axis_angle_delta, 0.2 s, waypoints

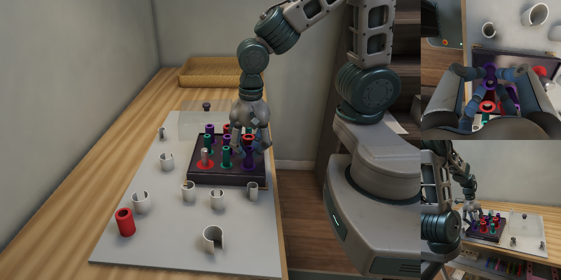R 362 -130 111, 1 -1 -100, 78 -62 1, 31, tips 0 -26 157, 24 0 158, 0 24 158, -26 0 157. Base. Camera 370 536 552, 12 -84 -52, -99 -12 -4

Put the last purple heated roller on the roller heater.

position: 0.5 0.4 2.9; gripper: 5.6; thumb: 0.0 -1.1 0.0; index: 1.3 0.0 0.0; middle: 0.0 1.3 -0.1; ring: -1.2 0.0 0.0
